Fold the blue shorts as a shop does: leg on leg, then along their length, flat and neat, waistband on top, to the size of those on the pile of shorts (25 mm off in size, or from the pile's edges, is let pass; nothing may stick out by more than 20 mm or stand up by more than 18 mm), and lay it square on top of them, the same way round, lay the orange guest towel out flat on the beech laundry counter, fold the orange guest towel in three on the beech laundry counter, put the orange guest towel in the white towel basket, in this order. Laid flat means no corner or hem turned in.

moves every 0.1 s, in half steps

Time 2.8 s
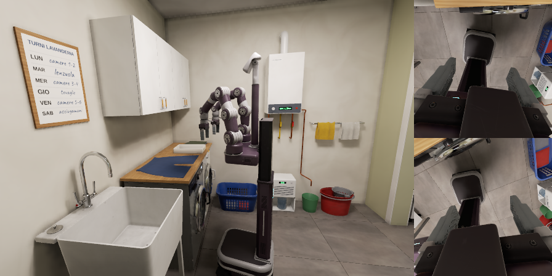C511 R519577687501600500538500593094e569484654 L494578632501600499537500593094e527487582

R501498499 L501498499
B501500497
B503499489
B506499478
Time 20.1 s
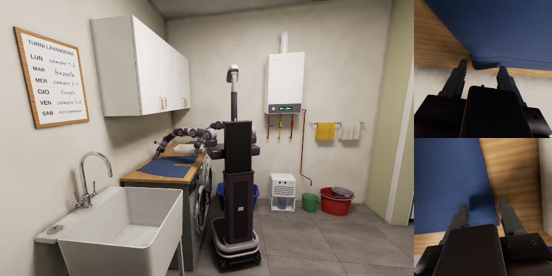C511 R461648754462592500517507598056e533560719 L354647743442582503484493402056e439572703

hold
hold
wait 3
R505496497 L507496495
hold
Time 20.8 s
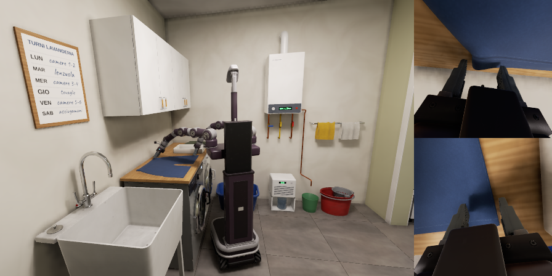C511 R461648754462592500517507598056e533560719 L354647743442582503484493402056e439572703

hold
hold
hold
R501500499 L503498497
R501502499 L503500497
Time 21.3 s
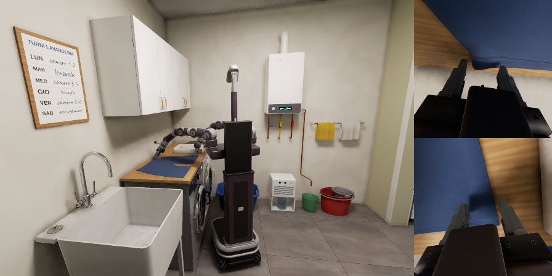C511 R461648754462592500517507598056e533560719 L354647743442582503484493402056e439571703

R503502497 L504502498
R504502498 L504504498
R504504498 L504504498
R504504498 L504504496
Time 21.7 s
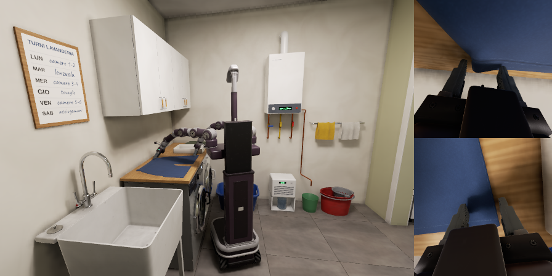C511 R461649754462592500517507598056e533561719 L354649743442581503484493402056e439573703

R503504497 L504504496
R501502499 L503504497
R501502499 L504504498
R503502500 L504504498
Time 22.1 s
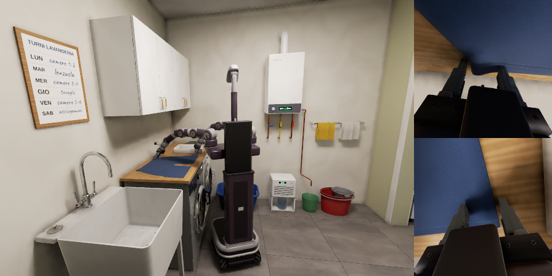C511 R461650754462592500517507598056e533562719 L354650743442581503484493402056e439574703

R504502498 L504502498
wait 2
R501500499
R501502499 L505504497
hold
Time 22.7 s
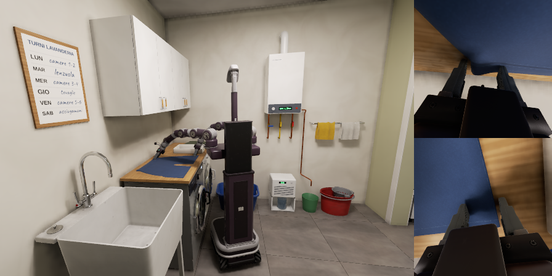C511 R461651754462592500517507598056e533562719 L354650743442581504484493402056e439575703

R501504499 L504506498
hold
hold
hold
R501506499 L505508497
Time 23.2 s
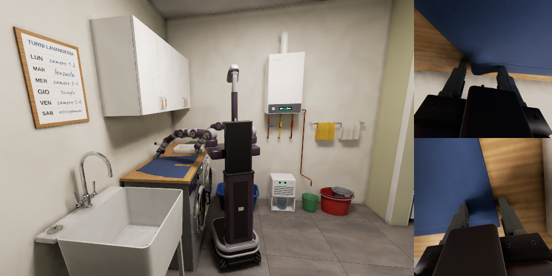C511 R461651754462592501517506598056e533563719 L354650743442581504484493402055e439576703

R503506497500500500494 L504508496499500499494
R501504496
R500504492499498499494 L502508491499500499490
R499504489 L504506487
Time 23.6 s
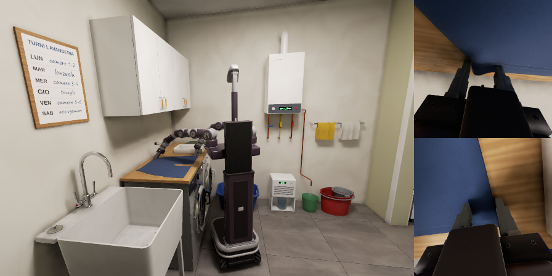C511 R462651754462592501517506598044e533562719 L354650743442581504484494402045e439575703

R499504486499500501490 L502506483499500499490
R499504486499500501490 L502508483499500499490
R499504486497500500495 L501506484499500499495
R499504486 L501508487
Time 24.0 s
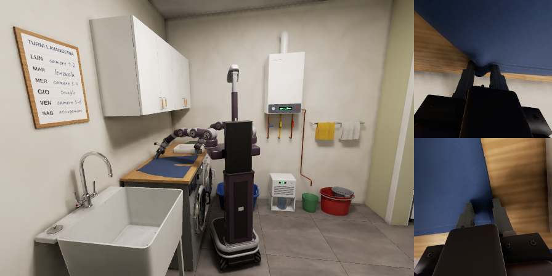C511 R461651753462592501517506598033e532562718 L354650741442581504484493402030e439574702

R499504486499500499490 L502508489499500499494
R499504489 L502508489
R501504490500498500495 L502508489500500500494
R502504491 L504506487
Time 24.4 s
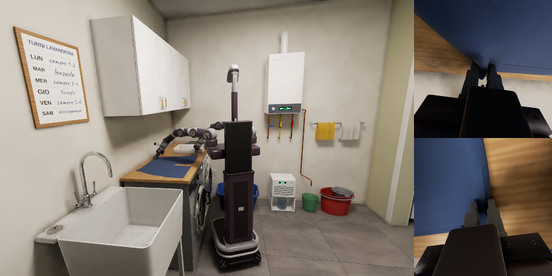C511 R461651751462592501517506598018e532561717 L354650740442581504483493402018e438572701

R502506491500500500494 L502508489499498499494
R501506490 L501508487
R501506490499500499496 L502508489500500497495
R502504489 L502508486
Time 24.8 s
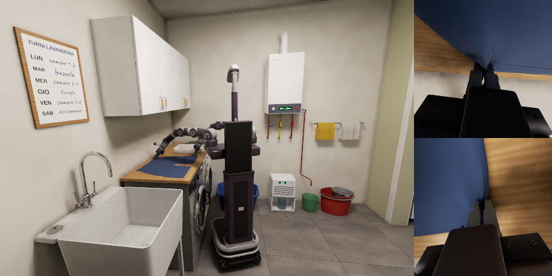C511 R460651750462592501517506598009e532561716 L354650738442581504484493402009e438572701

R502506489 L501508487500500500495
R502506491500500500500 L502506489500500500495
R503504494
hold
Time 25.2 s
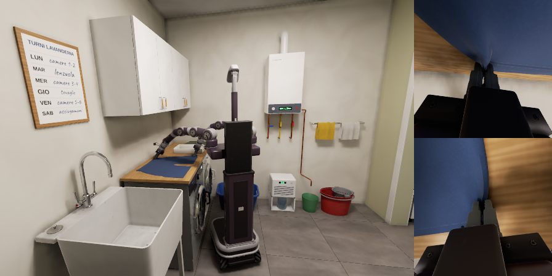C511 R460651749461592501517506598008e532560716 L353650737442581504483493402008e438570700

hold
L504508496
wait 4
R503506497
hold
hold
R504504496
hold
hold
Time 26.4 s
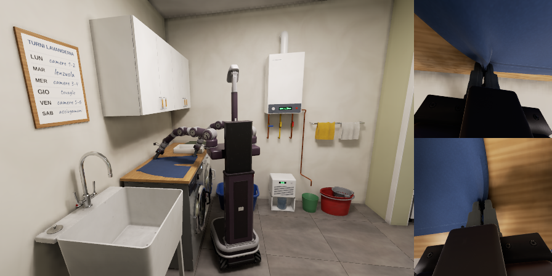C511 R460651749461592501517506598008e532560716 L353650737442581504483493402008e438570701

hold
R503506497 L504506496
hold
hold
R503504497 L503508494
hold
hold
hold
hold
hold
R503506497
hold
R503504497
hold
hold
hold
hold
hold
hold
R503506497 L504506496
hold
R503504497 L504508496
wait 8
R503506497
hold
R503504497
hold
hold
hold
hold
hold
hold
hold
R503490494500498500500 L503502494501498499500
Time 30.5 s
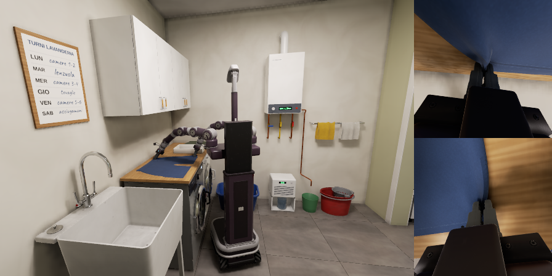C511 R460651749462592501517506598008e532560716 L353650737442581504483493402008e438570701

R503474494 L503496494503496497500
R498460493503496500495 L503490494
R500456492 L504484493503498500500
R501456487501496501500 L504480493503496500500
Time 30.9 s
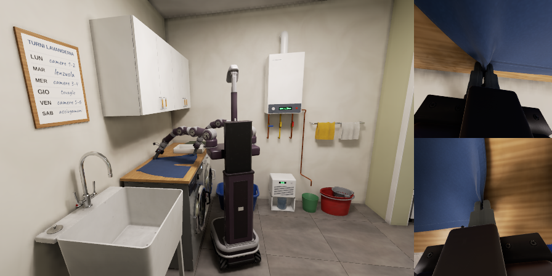C511 R460644748462592501515505599003e532554715 L353649737443582504485495401008e437568700

R501456487 L503478494504496498500
R499458486501498499500 L503478494504498498500
R498458485501498499500 L501480493504498498500
R499456483503496500500 L501480493504496498500
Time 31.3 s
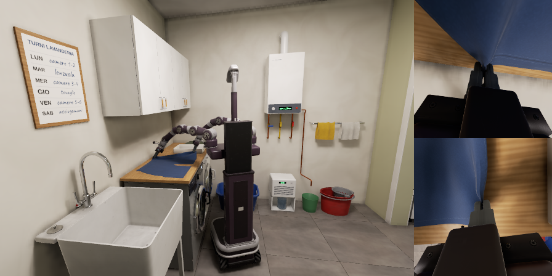C511 R459636745462592501513504599003e533548712 L353645736444582505487498401008e437564699

R498456482501496501500 L501480493504496501500
R498454482501496501500 L502478491504496501500
R497456479501496501500 L501478490506496500500
R497454476501496501500 L499476489
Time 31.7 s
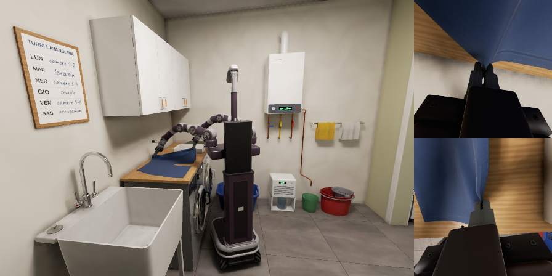C511 R458627741461592501510503599003e534541710 L353641735443582506490501400008e437560698

R496454472501496501500 L499476489504496498500
R495454469501496501500 L499476489506496500500
R494454468501496501500 L499474489506496500500
R494452465503496503500 L499474486504496501500
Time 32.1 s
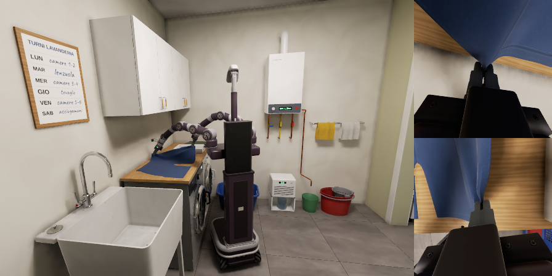C511 R456618736460591501507502600003e536535705 L352637733444582508493505400008e437556696

R494452462503496503500 L498474485504496501500
R495452461501496501500 L499474483506496500500
R494454462501496501500 L501476484
R497470476 L501482490503498500500
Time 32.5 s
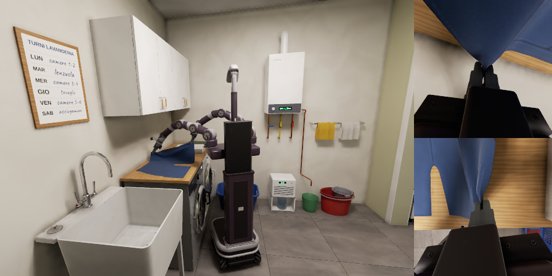C511 R454608728458591502505500600003e537528700 L351632730444582509496508400008e437551694

R501488490 L501492496
hold
hold
hold
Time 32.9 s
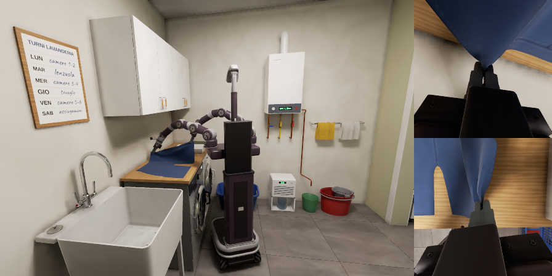C511 R454607727458591502504500600003e538528700 L351631730444582509496508400008e437551694

hold
hold
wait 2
B499500500
B495502498
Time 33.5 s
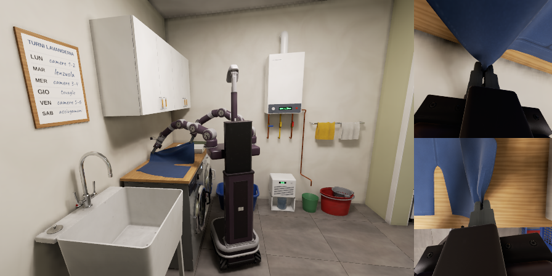C511 R454607727458591502504500600003e538528699 L351632729444582509496508400008e437551694

B487505496
B478509493
B469512490
B461515488
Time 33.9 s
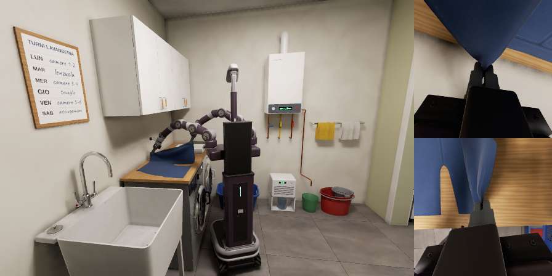C511 R454607718458591503507500600003e537528691 L351632723444582510494508401008e436551687

B454517486
B448520483
B443523482
B439525481
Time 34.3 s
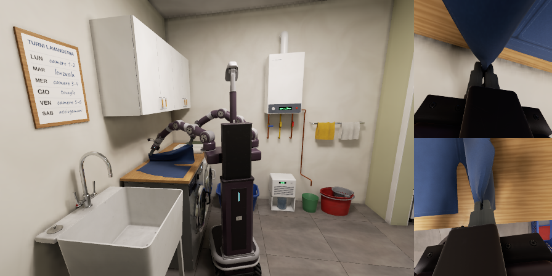C511 R453607700458591504511500599003e535528669 L350631710444582513489508401008e434551670

B436525480
B433526478
R504496498 B432527478
B432527478
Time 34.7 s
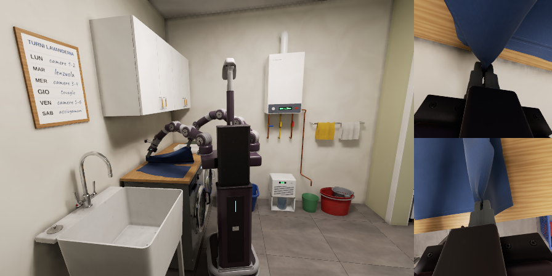C511 R451607679458591507517500599003e530528642 L349631695445582516484508402008e430551649

B433526479
B436525480
B439524481
B444522482
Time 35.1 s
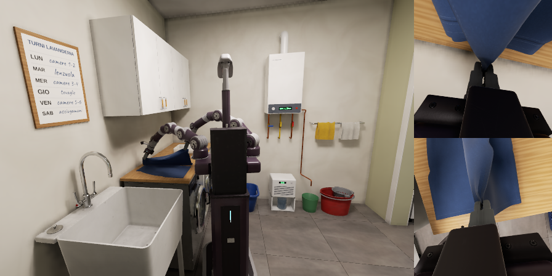C511 R446607654459591510523500597003e524528615 L345631677446582520477509403008e424551628

B450520484
B457517486
B464514489
B472511491
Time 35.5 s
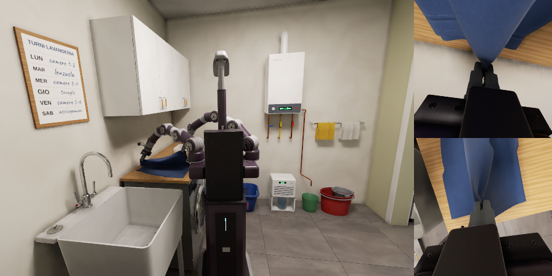C511 R443607640460591511527500596003e519528597 L343631666447582522474509404008e419551613

B480508494
B488504496
hold
hold
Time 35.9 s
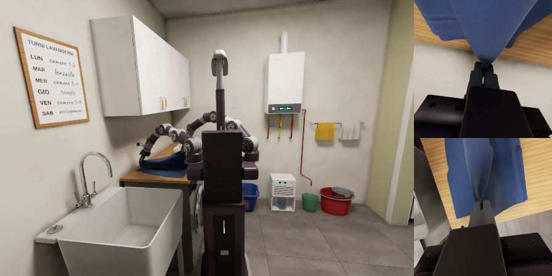C511 R442607637460591512528500596003e517528591 L343631664447582522473509404008e418551609

hold
hold
hold
hold
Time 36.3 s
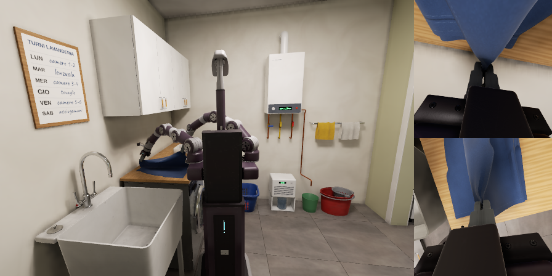C511 R442607637460591512528500596003e517528591 L343632664447582522473508404008e418551609

hold
hold
R499512483503498500500 L501500496505498497500
R495528466506498500500 L500504492510498495500
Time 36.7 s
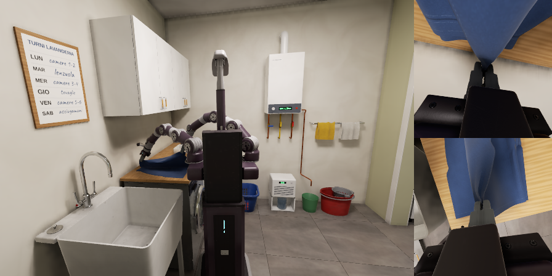C511 R442609635460591512527499596003e517528590 L343632664448582523474511404008e418551609

R495534458507498498500 L499506489511498494500
R496534459507496498500 L499504489512498492500
R495532463507496498500 L500504492512496492500
R497536468507496498500 L500506492512496492500
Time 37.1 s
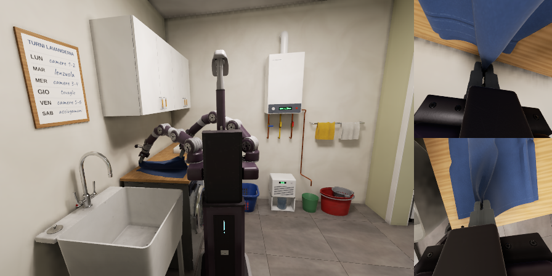C511 R440616628460590516525494597003e514528586 L342634662452583529477520405008e416551606

R497534470507496498500 L500508494511498494500
R497534470506496500500 L500508494511498494500
R499534475506496500500 L501508493511496494500
R499534477507498498500 L501508493512496492500
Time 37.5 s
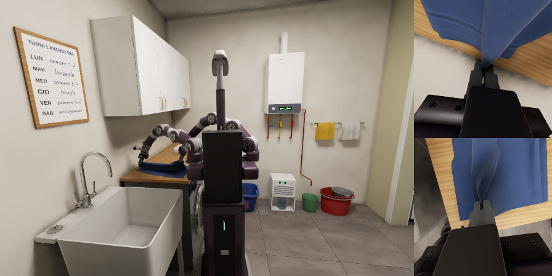C511 R439624623461590519522489597003e512530584 L341636661455583534480528406008e414551604

R499536480507498498500 L501510496511498494500
R500534482506498500500 L501510496510500495500
R500534482504496498500 L501510496510500495500
R501536484504496498500 L500510497510500495500
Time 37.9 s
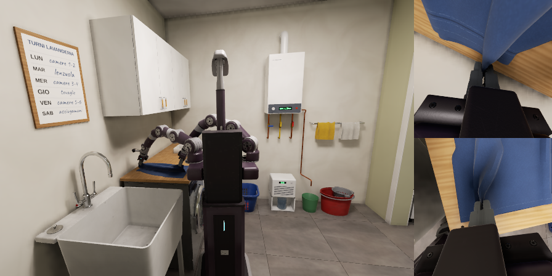C511 R439632619462590521520486597003e509534582 L341639661458582540483536408008e412553603

R499536486504498498500 L500512497510500495500
R501534487506498500500 L499512499510500495500
R501534487507498498500 L497514500510500495500
R502536489505496497500 L501514496510500495500
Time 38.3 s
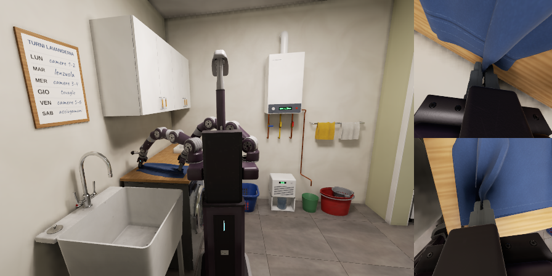C511 R438640617463590524518482597003e506539581 L340642661461581544484542410008e410557601

R501536493504496498500e490516499 L505514494510500495500e520578472
R503532494504498498500e488512505 L507512493510500495500e518572473
R503520494e487510499 L504510496e506544487
L501504499
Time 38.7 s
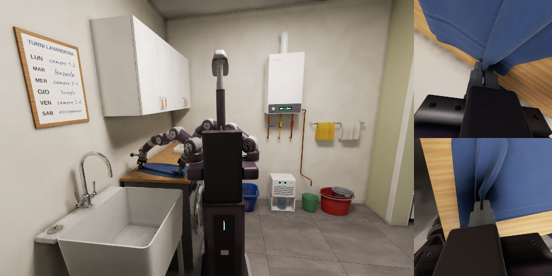C511 R438645616463589525516480597003e503542581 L341645661464580548486547413008e413568597

hold
hold
hold
hold
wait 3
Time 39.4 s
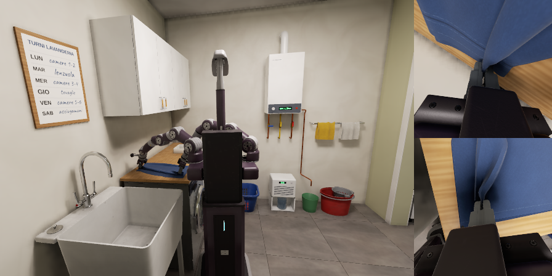C511 R438645616463589525516480597003e503542581 L341645661464580548486547413008e413569597

R504498498500498500510 L503496497500500500510
R504498498499498501519 L503494497500500500516
L501492496
R501498496499500501509 L503494494499500501524
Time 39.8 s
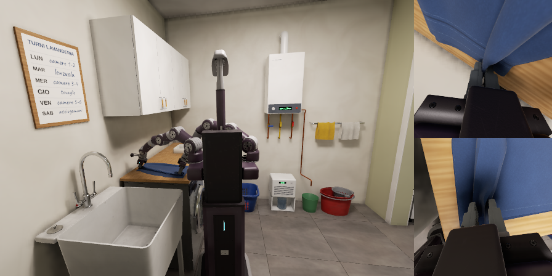C511 R438645616462589524516480597022e503542582 L341645661464580548486546413008e413568597

R501498493494500500500 L501494493493500502500
R502496491492500500508 L502494491489500503511
R501496490490500502500 L502492489486500504500
R499496486489500503509 L501492484486498504508
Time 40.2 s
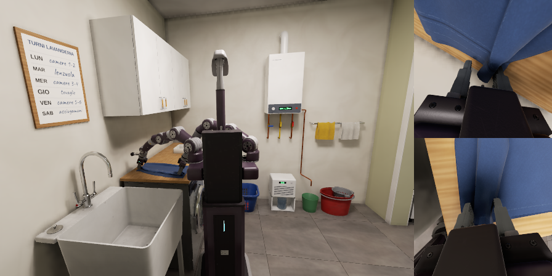C511 R438645615462590520516485598039e503541583 L340644659462582543485540410040e414566598

R499498480487500502500 L499492483486498504500
R497498479490500502500 L500494482486498504500
R499498486493500502500 L501494487492500503500
hold
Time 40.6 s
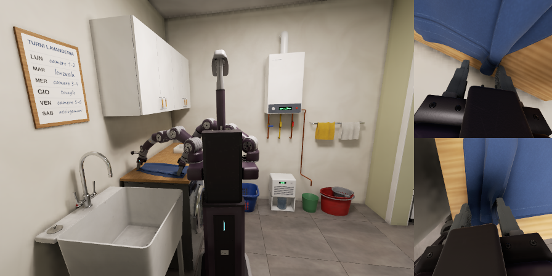C511 R437645612461591513516492598048e503541583 L340643656460584535484532406048e414563599

hold
hold
hold
R504500496497500500500 L503502494492500500500
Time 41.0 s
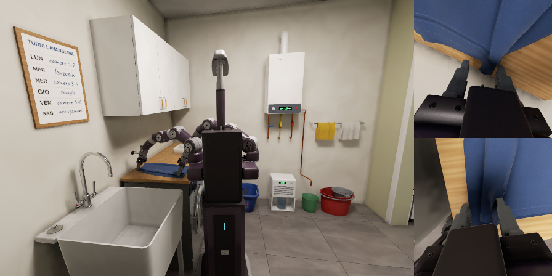C511 R437645612461591513516493598048e503541583 L340643656460585535484531406048e414563599

R503504494493500502500 L502506491483500504500
R504506493492500500500 L502508489480498504500
R502504491490500502500 L502504489480498504500
R502502489490500502500 L501504487480500504500
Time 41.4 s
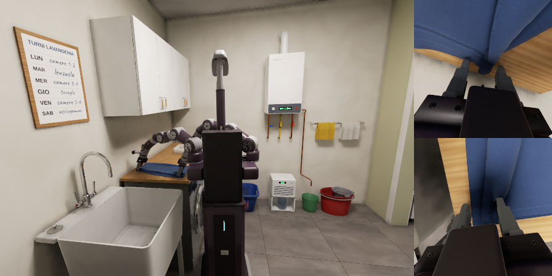C511 R437646610460591507517500599048e503542584 L340645655458588523484517403048e414565602

R502500486490500502500 L501500484480500504500
R499500483489500501500 L500500482485500502500
R499498480489500501500 L500496479
R499498475490500502500 L500498473494500500500
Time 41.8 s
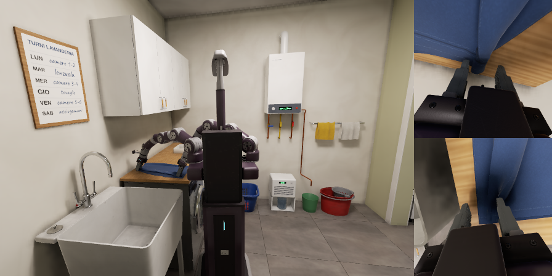C511 R437647607459591500517507598048e504543585 L339646651456589515483508402048e415566603

R498498469489500503500 L500496470494500500500
R497500465487500502500 L498496469493500502500
R497500465487498502500 L497498468
R497498465487498502500 L497498468494498500500
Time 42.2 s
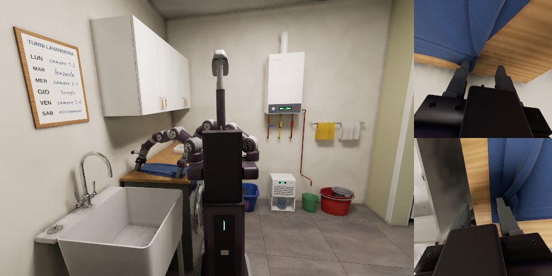C511 R436647601458591493516515598048e503544584 L339646646456589512483505402048e414564601

R497496468489500503500 L498498469493498502500
R498498472489500503500 L500496473493500502500
R500498479490500502500 L500494476
R501494484490500502500 L500490479497500500500
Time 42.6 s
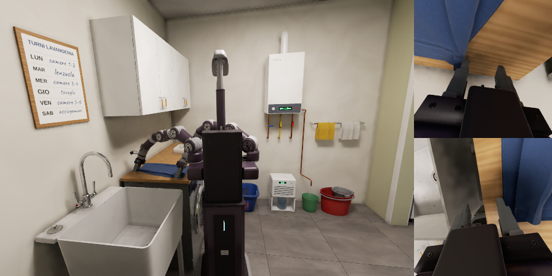C511 R435647595456589486516523596048e503544583 L338645640455589508484500401048e414562599

R502488489492500500500 L502482483
R504478490493500502500 L505472486
R506470490494500500500 L506460487
R507466493494500500500 L509452487
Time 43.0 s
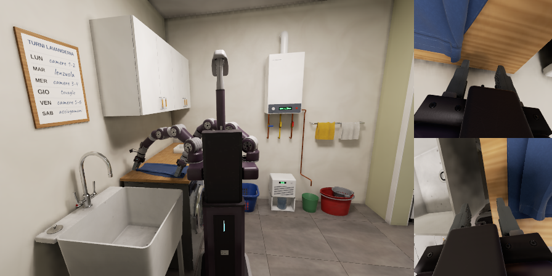C511 R435642594456588481516528595048e504542583 L338640637455589507484500401048e415557598

R505464494493500502500 L509452490
R504476496 L507468493
hold
hold
